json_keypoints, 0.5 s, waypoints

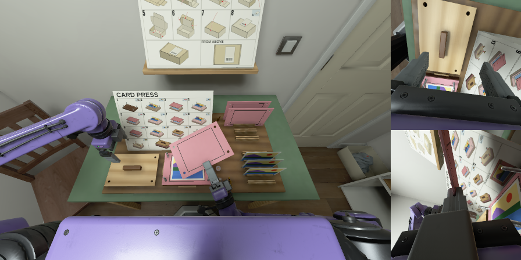R 315 -46 153, 89 41 21, 30 -19 -93, 3. L 375 299 177, 0 0 -100, 100 0 0, 94. Base. Head 0 57. Camera 120 0 704, 54 0 -84, 0 -100 0
{"right": {"points": [208.3, -95.0, 128.2, 311.3, -43.4, 163.7, 318.3, -47.7, 142.2]}, "left": {"points": [375.1, 299.0, 296.6, 431.9, 298.9, 176.4, 317.9, 299.2, 176.7]}, "base": [0.0, 0.0, 0.000], "head": [0.001, 1.000]}

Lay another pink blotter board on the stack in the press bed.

{"right": {"points": [159.3, 29.6, 107.0, 279.6, 32.5, 111.8, 278.7, 32.3, 91.6]}, "left": {"points": [374.9, 299.1, 296.5, 431.7, 299.0, 176.5, 317.7, 299.2, 176.6]}}
